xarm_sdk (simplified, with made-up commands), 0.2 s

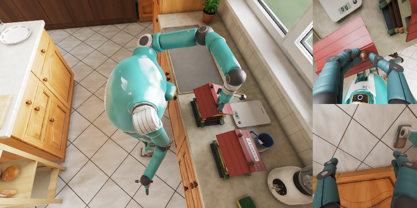R 2 -435 414, 1 0 -100, 0 100 0, 126, tips 0 -75 146, 12 74 147, -12 74 147. L 412 -138 1106, 5 0 -100, -40 -92 -2, 19, tips 0 18 145, 12 -19 146, -12 -17 146. Base. Camera 73 -559 1866, 1 50 -86, 100 -3 0
right.set_servo_cartesian([2.4, -435.5, 413.8, 179.7, 0.3, 179.7])
right.set_gripper_position(850)
right.move_thumb(0.0, -74.9, 145.6)
right.move_index(11.5, 73.7, 146.7)
right.move_middle(-11.5, 73.7, 146.7)
left.set_servo_cartesian([411.8, -138.3, 1106.4, -178.8, -2.7, -23.7])
left.set_gripper_position(127)
left.move_thumb(0.0, 18.1, 145.1)
left.move_index(11.5, -19.1, 146.4)
left.move_middle(-11.5, -16.6, 146.3)
base.move(0.0, 0.0, 0.0)

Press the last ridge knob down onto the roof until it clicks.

right.set_servo_cartesian([2.5, -435.5, 413.8, 179.7, 0.3, 179.7])
right.move_index(11.5, 73.6, 146.8)
right.move_middle(-11.5, 73.6, 146.8)
left.set_servo_cartesian([411.8, -138.4, 1106.4, -178.8, -2.7, -23.7])
left.set_gripper_position(151)
left.move_thumb(0.0, 19.7, 144.9)
left.move_index(11.5, -19.2, 146.2)
left.move_middle(-11.5, -20.3, 146.3)
base.move(-0.2, -0.1, 0.0)
